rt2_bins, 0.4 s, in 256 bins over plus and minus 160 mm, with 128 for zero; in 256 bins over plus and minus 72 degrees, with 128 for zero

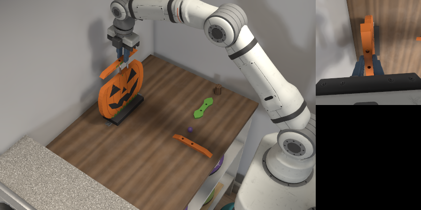R 738 -78 271, 10 -1 -99, -99 11 -10, 19. Base. Camera 106 820 1168, 32 -60 -73, -88 -48 0

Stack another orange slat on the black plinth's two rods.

0 126 128 115 128 128 128 234 128 128 128
